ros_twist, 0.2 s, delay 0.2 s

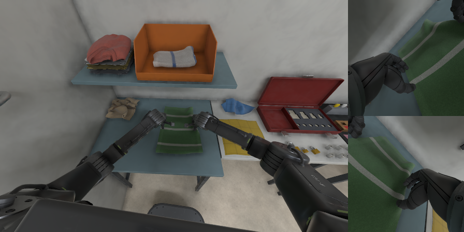R 585 -59 824, 0 0 -100, 99 12 0, 41, tips 12 12 104, 18 66 105, 4 66 105, -11 67 102, -23 68 92. L 575 128 824, 0 0 -100, -100 -3 0, 41, tips 13 -12 104, 18 -66 105, 3 -66 106, -11 -67 102, -23 -68 92. Base. Head 7 50. Camera 130 9 1455, 63 8 -77, 12 -99 0

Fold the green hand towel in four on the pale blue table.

right_twist: {linear: {x: -0.004, y: 0.045, z: -0.041}, angular: {x: 0.00, y: 0.01, z: 0.18}}
right_gripper: {position: 0.042}
right_thumb: {thumb_x: 0.000, thumb_y: 0.000, thumb_z: 0.000}
right_index: {index_x: 0.000, index_y: 0.000, index_z: 0.000}
right_middle: {middle_x: 0.000, middle_y: 0.000, middle_z: 0.000}
right_ring: {ring_x: 0.000, ring_y: 0.000, ring_z: 0.000}
right_little: {little_x: 0.000, little_y: 0.000, little_z: 0.000}
left_twist: {linear: {x: 0.000, y: 0.005, z: -0.040}, angular: {x: 0.00, y: 0.00, z: -0.19}}
left_gripper: {position: 0.041}
left_thumb: {thumb_x: 0.000, thumb_y: 0.000, thumb_z: 0.000}
left_index: {index_x: 0.000, index_y: 0.000, index_z: 0.000}
left_middle: {middle_x: 0.000, middle_y: 0.000, middle_z: 0.000}
left_ring: {ring_x: 0.000, ring_y: 0.000, ring_z: 0.000}
left_little: {little_x: 0.000, little_y: 0.000, little_z: 0.000}
cmd_vel: {linear: {x: 0.000, y: 0.000}, angular: {z: 0.00}}
head: {pan: 0.00, tilt: 0.00}
